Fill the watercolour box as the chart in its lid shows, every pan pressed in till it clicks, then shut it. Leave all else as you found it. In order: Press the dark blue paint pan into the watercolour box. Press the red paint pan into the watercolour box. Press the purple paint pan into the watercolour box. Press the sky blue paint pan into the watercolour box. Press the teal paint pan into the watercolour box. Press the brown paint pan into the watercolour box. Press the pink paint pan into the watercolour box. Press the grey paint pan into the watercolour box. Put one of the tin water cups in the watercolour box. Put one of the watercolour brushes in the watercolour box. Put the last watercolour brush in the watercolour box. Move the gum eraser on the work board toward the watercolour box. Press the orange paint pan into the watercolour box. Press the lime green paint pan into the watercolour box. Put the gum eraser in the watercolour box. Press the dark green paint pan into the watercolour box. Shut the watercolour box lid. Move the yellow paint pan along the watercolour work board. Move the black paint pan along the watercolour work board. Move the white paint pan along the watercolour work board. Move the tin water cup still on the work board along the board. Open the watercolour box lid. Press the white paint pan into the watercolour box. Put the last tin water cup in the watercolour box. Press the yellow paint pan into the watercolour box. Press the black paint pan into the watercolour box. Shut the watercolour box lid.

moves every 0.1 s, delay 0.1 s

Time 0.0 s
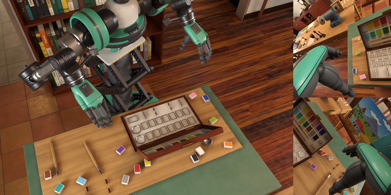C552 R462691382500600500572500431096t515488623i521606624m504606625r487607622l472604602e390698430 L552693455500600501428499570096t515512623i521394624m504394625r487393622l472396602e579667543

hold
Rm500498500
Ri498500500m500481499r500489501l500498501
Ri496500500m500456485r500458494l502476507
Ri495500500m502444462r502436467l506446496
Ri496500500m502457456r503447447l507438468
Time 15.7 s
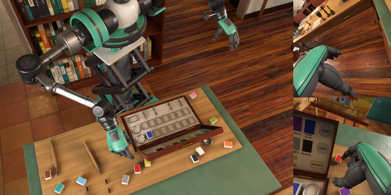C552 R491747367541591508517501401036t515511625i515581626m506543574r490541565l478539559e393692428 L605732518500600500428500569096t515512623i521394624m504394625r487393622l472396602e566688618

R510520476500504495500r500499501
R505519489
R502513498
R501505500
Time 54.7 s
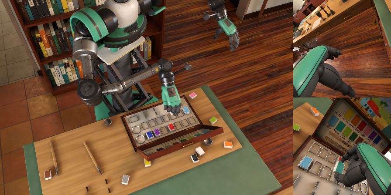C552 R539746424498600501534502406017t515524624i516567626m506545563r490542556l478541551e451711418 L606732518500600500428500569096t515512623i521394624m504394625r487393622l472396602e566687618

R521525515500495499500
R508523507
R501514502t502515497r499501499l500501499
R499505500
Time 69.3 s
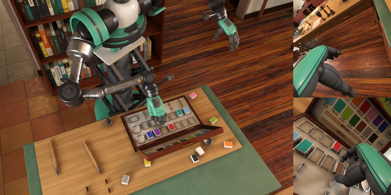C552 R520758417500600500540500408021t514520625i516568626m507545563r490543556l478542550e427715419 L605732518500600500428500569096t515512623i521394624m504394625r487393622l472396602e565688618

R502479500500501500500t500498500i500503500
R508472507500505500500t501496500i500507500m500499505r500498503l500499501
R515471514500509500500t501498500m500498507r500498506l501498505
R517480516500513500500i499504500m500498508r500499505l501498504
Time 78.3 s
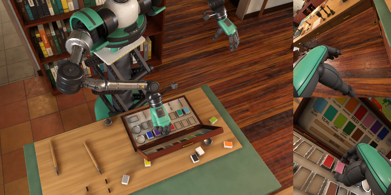C552 R525758404505600499539497408017t516525624i515568625m507545562r490544556l478541551e432684414 L605732518500600500428500569096t515512623i521394624m504394625r487393622l472396602e565687618

R500505500
R500507500
R500509500
R500511500e505500500
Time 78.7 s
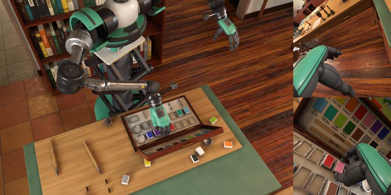C552 R525759404505600499539497408017t516524624i516567625m507545562r490544556l478541551e433684413 L605732518500600500428500569096t515512623i521394624m504394625r487393622l472396602e565687618

R499513500
R499514499t501522494i503479493l500501500
R499517499
R500501499
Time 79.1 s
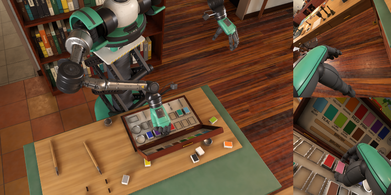C552 R525759404506600499539496408017t516524624i516567625m507545562r490544556l478542551e433684414 L605732518500600500428500569096t515512623i521394624m504394625r487393622l472396602e565687618

hold
hold
hold
hold
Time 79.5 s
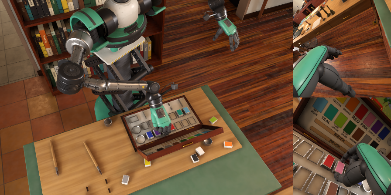C552 R525759404505600499539498408017t516524624i516567625m507545562r490544556l478542551e433683413 L605732518500600500428500569096t515512623i521394624m504394625r487393622l472396602e566687618

hold
R500500500t500512498i501489498
R500498500t500501500i500500501
R500498500t500499500i500501500
R500496500t500498500i500501500
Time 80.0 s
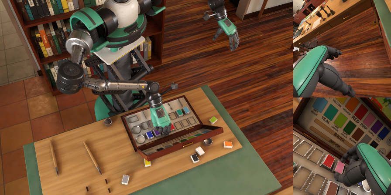C552 R525758404504600499539498408019t516523625i516568626m507545562r490544556l478542551e433683414 L606732518500600500428500569096t515512623i521394624m504394625r487393622l472396602e565687618

R500488500t500498500i500501499
R498478499t500498500i500502500
R486471496500503499500t500492500i500509500m500499504r500498503l501498502
R472470491501506498500t500491500i500512500m500499506r500499504l500499503e466493505
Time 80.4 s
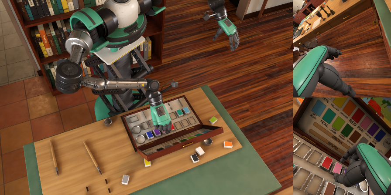C552 R524752404505600499538497408022t516521625i516570625m507545562r490544556l478542551e428681414 L606732518500600500428500569096t515512623i521394624m504394625r487393622l472396602e565687618

R458479486501508498500r500498506l501498505e456498509
R449491483501509497500t499496500m500500506r500499503l500499503 Le500499500
R444498482501509497500m499500506r500500502
R443503482502509498500r500500502l500500502
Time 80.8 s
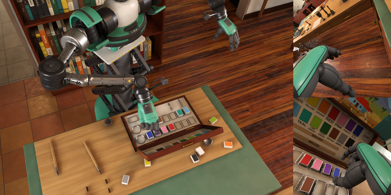C552 R506745398509600499527497404035t515512625i516581625m507544570r490541562l478540556e407684420 L605732518500600500428500569096t515512623i521394624m504394625r487393622l472396602e565687618

R446499479501509498500m500500503
R447500477501509497500r500500502
R451500471501510497500m500500501r500500502l500500502
R458501464502512496500
